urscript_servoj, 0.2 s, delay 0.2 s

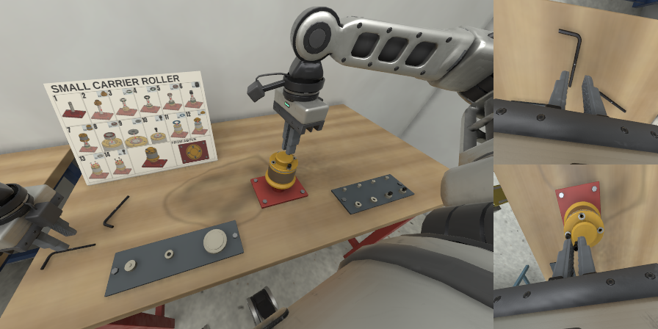R joints 115 68 -99 124 106 -97 -26, 342 -263 179, -1 0 -100, 99 -12 -1, 8. L joints 98 57 -108 107 91 -78 -55, 425 259 48, 0 0 -100, 97 -26 0, 22. Torso joints 364. Base. Camera 113 -37 421, 64 -32 -70, -45 -89 0
servoj([1.9994, 1.1833, -1.7212, 2.1670, 1.8459, -1.6921, -0.4616]) # right
rq_move(236) # right
servoj([1.7114, 0.9912, -1.8854, 1.8749, 1.5824, -1.3625, -0.9654]) # left
rq_move(205) # left
set_torso([0.364])
set_base([0.000, 0.000, 0.0000])

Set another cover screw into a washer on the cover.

servoj([1.9415, 1.0631, -1.7191, 2.1138, 1.8138, -1.6305, -0.3301]) # right
rq_move(255) # right
servoj([1.7101, 0.9913, -1.8856, 1.8742, 1.5826, -1.3611, -0.9663]) # left
set_base([0.000, 0.000, 0.0001])
